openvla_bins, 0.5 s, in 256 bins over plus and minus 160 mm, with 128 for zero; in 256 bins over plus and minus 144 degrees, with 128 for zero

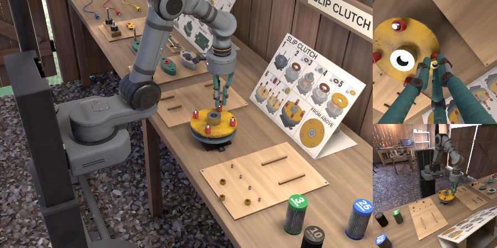R 119 -81 1610, 1 79 61, -40 -56 73, 16. Base. Camera 1027, -1 -80 -60

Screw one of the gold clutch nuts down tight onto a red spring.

129 127 128 129 170 161 24 128 128 128
